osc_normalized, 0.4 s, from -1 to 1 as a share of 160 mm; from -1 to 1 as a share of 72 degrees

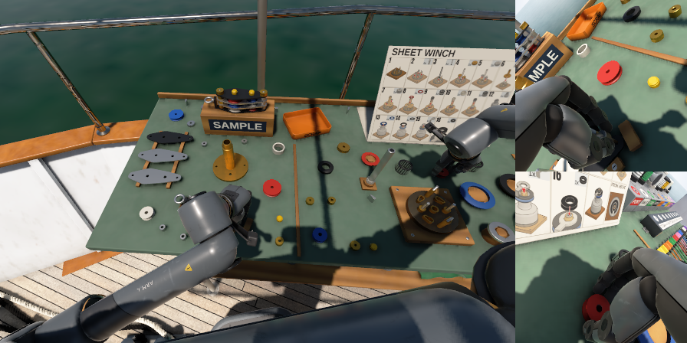R 451 -665 19, 1 0 -100, 19 -98 0, 36, tips 17 20 124, 26 73 125, 6 73 124, -13 40 67. L 391 -13 46, -1 3 -100, -87 50 2, 6, tips 17 -34 123, 24 -56 125, 6 -58 124, -14 -42 56. Base. Head -10 54. Camera 122 -13 610, 58 -10 -81, -17 -99 0

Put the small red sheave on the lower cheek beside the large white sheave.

[0.000, 0.000, 0.000, 0.000, 0.000, 0.000, 0.63, 0.000, 0.004, 0.000, -0.003, -0.030, 0.000, 0.000, -0.009, 0.001, 0.000, 0.000, 0.000, -0.002, -0.001, -0.127, 0.000, 0.000, 0.000, 1.00, 0.000, 0.000, 0.000, 0.000, 0.000, 0.000, 0.000, 0.000, 0.000, 0.000, 0.000, 0.000, 0.000, 0.000, 0.000, 0.000, 0.000]
